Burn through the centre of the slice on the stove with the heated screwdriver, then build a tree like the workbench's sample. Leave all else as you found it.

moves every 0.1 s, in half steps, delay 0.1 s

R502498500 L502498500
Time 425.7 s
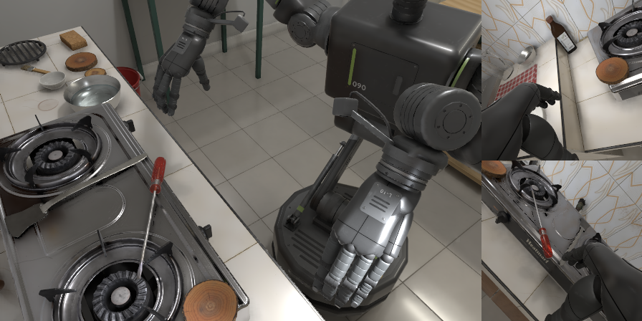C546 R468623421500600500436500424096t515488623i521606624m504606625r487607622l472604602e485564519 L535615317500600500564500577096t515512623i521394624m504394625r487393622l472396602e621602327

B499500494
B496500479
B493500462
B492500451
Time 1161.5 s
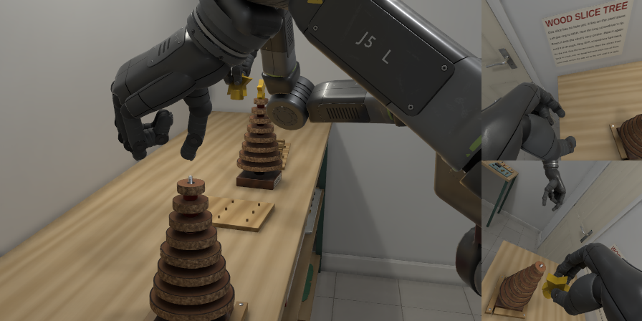C515 R501525474488596476456473415009t515536624i523560625m506559624r489543556l478542550e532548549 L484531382499592540600500504020t515478624i515429626m507457574r490460566l478461560e565530328

R500498503
R502500504
hold
hold
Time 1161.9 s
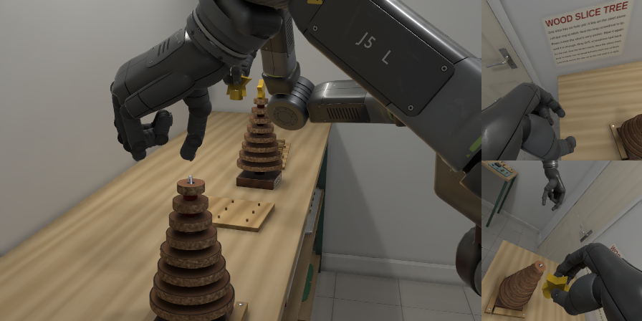C515 R501525474488596476456473415009t515536624i523560625m506559624r489543556l478542550e532548549 L483531382499592540600500504020t515478624i515429626m507457574r490460566l478461560e565530328

hold
B501498505
B506493519
B511486538
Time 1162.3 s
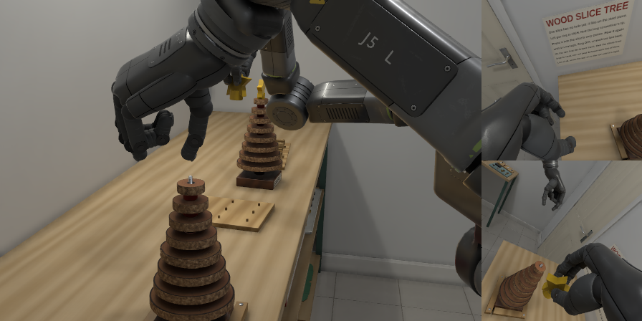C515 R501525473488596476457473414009t515536624i523560625m506559624r489543556l478542550e531548549 L484531381498591540600500505020t515478624i515429626m507457574r490460566l478461560e565530328

B515481551
B516480552
B513483542
B507490524
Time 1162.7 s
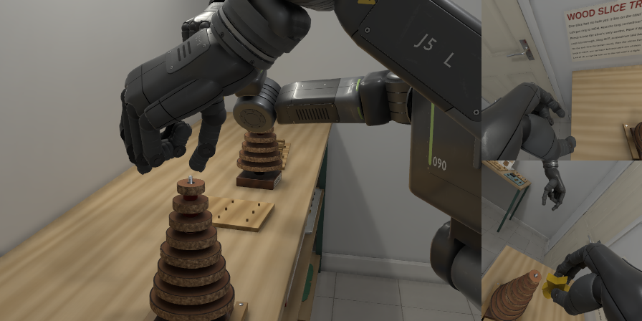C515 R491526464492596474469473409009t515536624i523560625m506559624r489543556l478542550e513548544 L487531371493592539598500519020t515478624i515429626m507457574r490460566l478461560e575530329

hold
Rt502526489
hold
hold
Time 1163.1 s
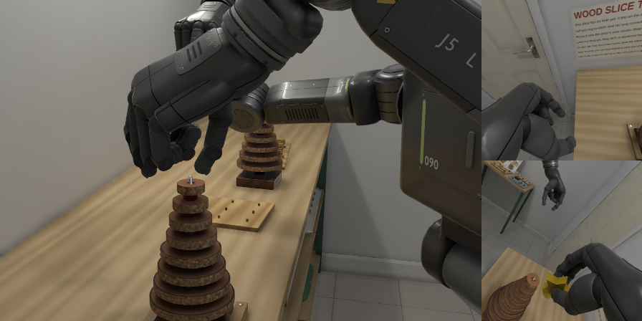C515 R490525462492596474471473408009t515536624i523560625m506559624r489543556l478542550e507548542 L489531368491591539598500522020t515478624i515429626m507457574r490460566l478461560e578530329

hold
hold
hold
hold
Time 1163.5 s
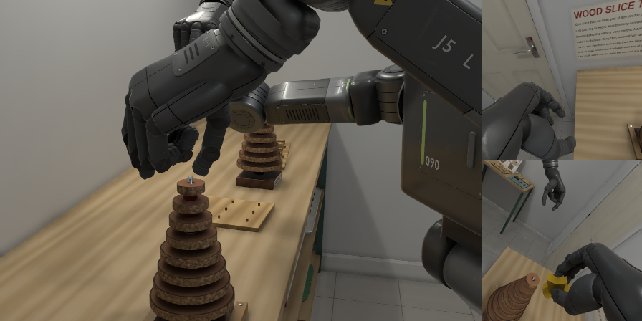C515 R489526462492596474471473408009t515536624i523560625m506560624r489543556l478542550e507548542 L488532369492592539598500521020t515478624i515429626m507457574r490460566l478461560e578530329

hold
hold
hold
Re509480525
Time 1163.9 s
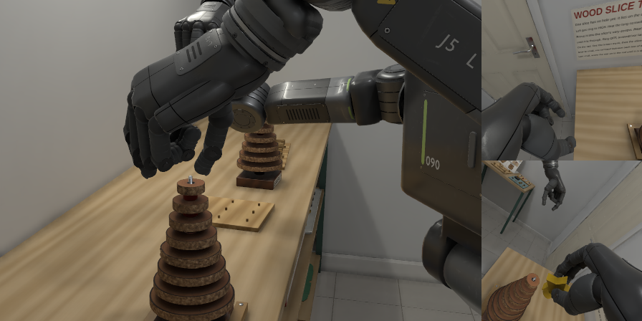C515 R490525462492596474471473408009t515536624i523560625m506560624r489543556l478542550e507548542 L488531368492592539598500522020t515478624i515429626m507457574r490460566l478461560e578530329

Re518462548
Re525448557
Re525450549
Re526452545
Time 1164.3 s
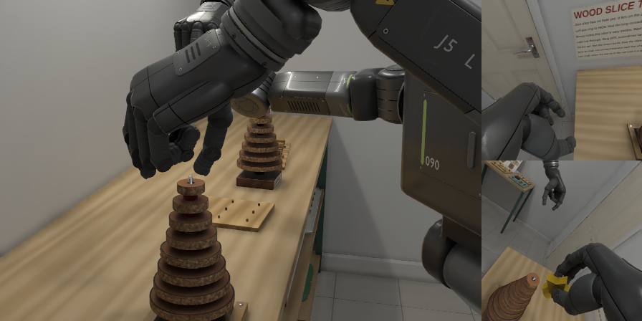C515 R490525462492596474471473408009t515536624i523560625m506560624r489543556l478542550e511539552 L488531369492592539598500521020t515478624i515429626m507457574r490460566l478461560e578530329

Re525454538
Re525454532
Re523460528
Re523458525
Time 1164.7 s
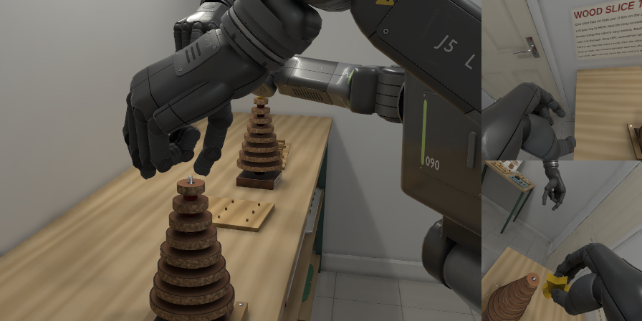C515 R490526462492596474471473408009t515536624i523560625m506560624r489543556l478542550e515532558 L488531369492592539598500522020t515478624i515429626m507457574r490460566l478461560e578530329

Re523458522 Le500500500
Re523458516
Re523462516
Re521462512
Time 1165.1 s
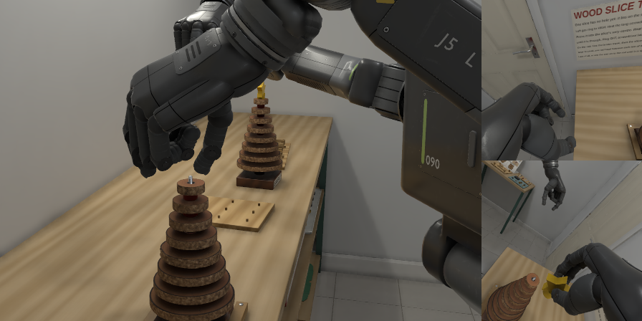C515 R490526462492596474471473408009t515536624i523560625m506560624r489543556l478542550e521521563 L488532369492592539598500522020t515478624i515429626m507457574r490460566l478461560e578530329

Re520462508
Re521464509
Re521464507
Re520466505
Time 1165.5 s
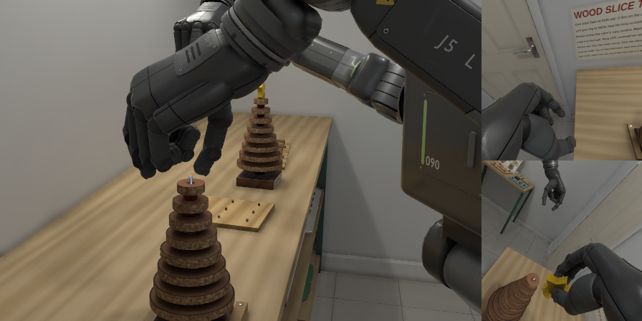C515 R490526462492596474471473408009t515536624i523560625m506560624r489543556l478542550e526513565 L488532369492592539598500522020t515478624i515429626m507457574r490460566l478461560e578530329

hold
hold
hold
hold
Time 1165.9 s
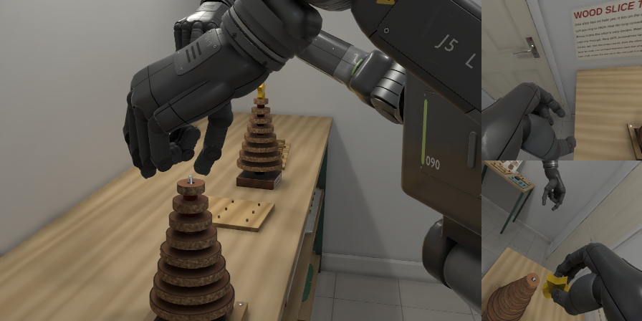C515 R490526462492596474471473408009t515536624i523560625m506560624r489543556l478542550e527511565 L488531369492592539598500522020t515478624i515429626m507457574r490460566l478461560e578530329

hold
R500504492500486500500 L515502519500504500500
R497510483501472501500 L526506539500510500500
R494518475503458500500 L534512554500516500500
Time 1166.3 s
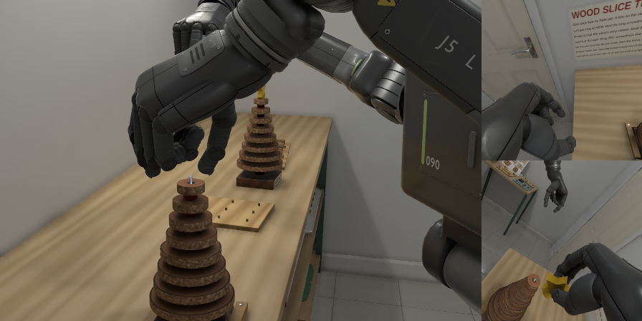C515 R489526461494596474477473406009t515536624i523560625m506560624r489543556l478542550e526511565 L490532371492592540598500520020t515478624i515429626m507457574r490460566l478461560e578530329

R494520469503450500500 L538514564500518500500
R492522468503448500500e454506444 L544516573500518500500
R492520468501448501500 L547516578500520500500
R492520468501446501500 L550516581500522500500
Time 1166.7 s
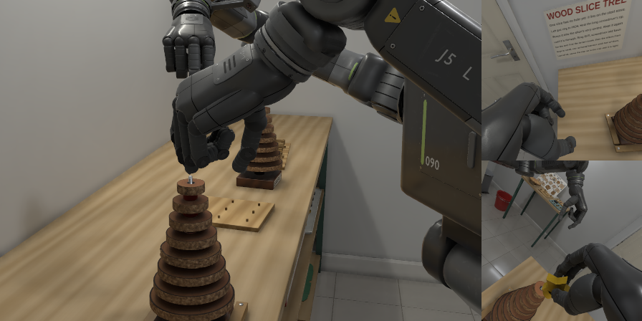C515 R487531455503597475511475404009t515536624i523560625m506560624r489543556l478542550e518513555 L498536385497592540600500507020t515478624i515429626m507457574r490460566l478461560e579533329

R492522468503446500500 L550516581501522501500
R491522466503446500500 L547516575503520500500
R492522465503446500500 L542514568501518499500e489502506
R494522466504448501500 L535512559500516500500e489498506
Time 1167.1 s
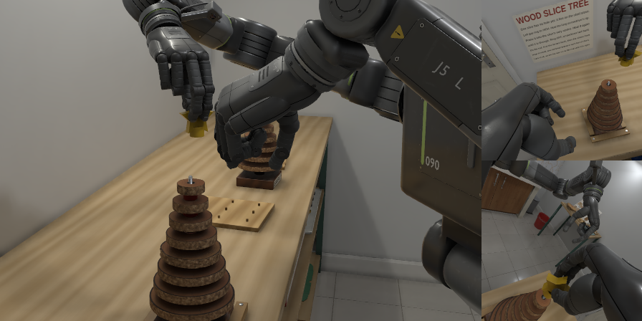C515 R486536448512597480548476415009t515536624i523560625m506560624r489543556l478542550e508516540 L508539402503591540600500492020t515478624i515429626m507457574r490460566l478461560e578535329

R495520468503448503500e470518399 L529510547500514500500e494496503
R497518472501456501500e478518407 L518504528e492504503
R497514477503464500500e488508422 L509500511e494504503
R498508490503480500500 L503500503
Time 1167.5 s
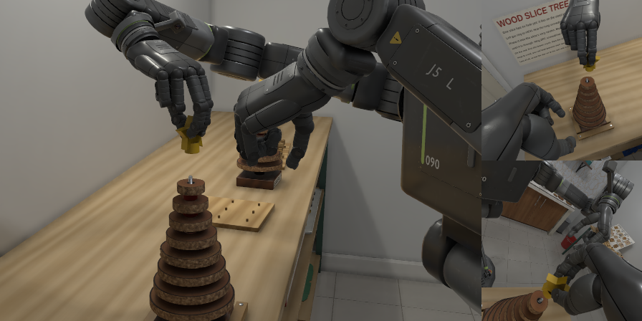C515 R484541442518598487574478436009t515536624i523560625m506560624r489543556l478542550e501519520 L513541410506591540599500484020t515478624i515429626m507457574r490460566l478461560e576534330

hold
hold
hold
R501498501
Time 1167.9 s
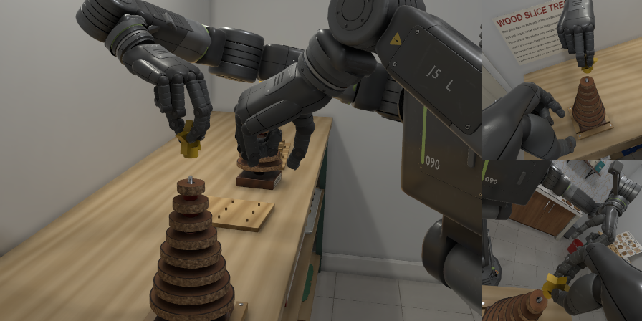C515 R484541441519598489578478441009t515536624i523560625m506560624r489543556l478542550e501519514 L513541410506591540599500484020t515478624i515429626m507457574r490460566l478461560e576535330

hold
hold
L500498500
hold
